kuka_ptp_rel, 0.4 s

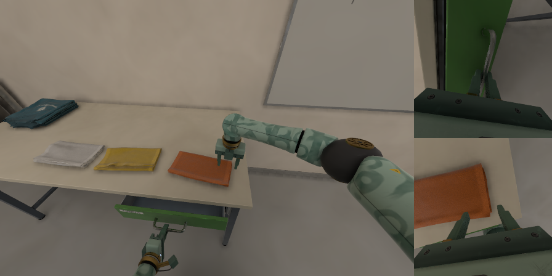R joints 87 8 -95 65 114 -96 94, 543 -31 923, 0 1 -100, -13 -99 -1, 63. L joints 5 41 -73 96 -45 -71 45, 328 215 705, 89 0 -45, -45 0 -89, 12. Torso joints 355. Base. Head 7 40. Camera 146 11 1401, 76 9 -64, 12 -99 0

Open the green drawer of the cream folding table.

R: PTP_REL {A1 0.00, A2 -0.04, A3 0.00, A4 -0.06, A5 0.01, A6 -0.02, A7 -0.01}
L: PTP_REL {A1 -5.59, A2 0.59, A3 -0.31, A4 1.34, A5 -3.95, A6 -3.75, A7 3.26}
L: GRIP(7.1)
